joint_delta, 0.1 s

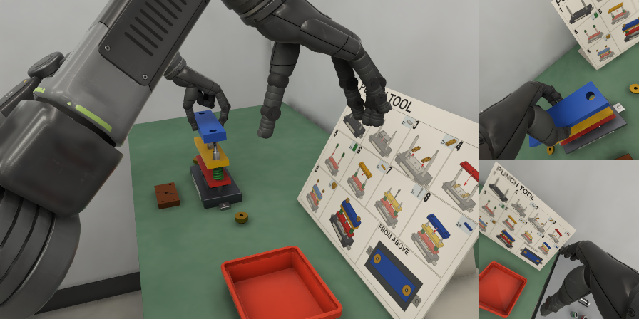R joints 130 31 -75 58 -101 97 -155, 614 -248 328, 0 0 -100, 100 0 0, 96, tips 15 -12 123, 21 106 124, 4 106 125, -13 107 122, -28 104 102. L joints 131 51 -100 93 86 -76 42, 582 269 170, 0 0 -100, -100 1 0, 43, tips 15 -17 125, 24 -75 125, 7 -76 126, -10 -43 56, -22 -42 51. Torso joints 183. Base. Camera 420 -660 483, 22 89 -40, 96 -27 -7

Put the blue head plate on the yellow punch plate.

L496503500504496503503485t505457484i497522494m498523492r500500500l500500500 B500500500
